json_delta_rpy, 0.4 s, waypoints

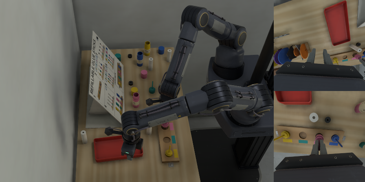R 411 116 83, 0 0 -100, 16 -99 0, 5. L 591 350 181, 0 -1 -100, -34 -94 1, 26. Base. Camera 636 1059 1430, -6 -64 -77, -100 7 1

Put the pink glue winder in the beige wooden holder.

{"right": {"position": {"x": -0.6, "y": 1.0, "z": -19.3}, "grip": 0.00}, "left": {"position": {"x": -0.3, "y": 0.1, "z": -0.3}}, "base": {"forward": 0.0, "left": -0.1, "turn_left": 0.0}}
